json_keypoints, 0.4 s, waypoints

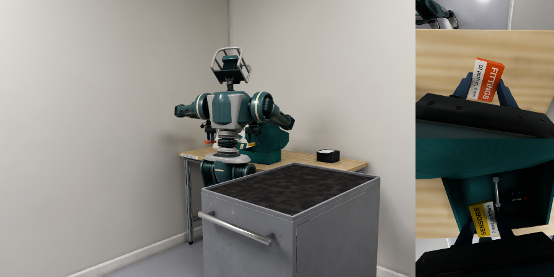R 397 43 130, 1 -1 -100, -2 -100 1, 44. L 433 458 113, 0 0 -100, 43 90 0, 51. Base. Camera -1762 -1129 533, 80 59 -14, 59 -81 -3
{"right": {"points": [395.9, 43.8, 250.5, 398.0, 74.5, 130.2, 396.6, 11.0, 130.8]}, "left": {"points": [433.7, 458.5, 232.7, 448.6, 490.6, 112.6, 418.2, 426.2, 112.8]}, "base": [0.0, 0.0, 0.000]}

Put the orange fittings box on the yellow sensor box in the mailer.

{"right": {"points": [401.6, 61.9, 243.5, 404.6, 89.4, 123.7, 399.2, 35.8, 123.3]}, "left": {"points": [433.3, 458.1, 232.9, 446.2, 485.8, 112.8, 420.0, 430.3, 112.9]}}
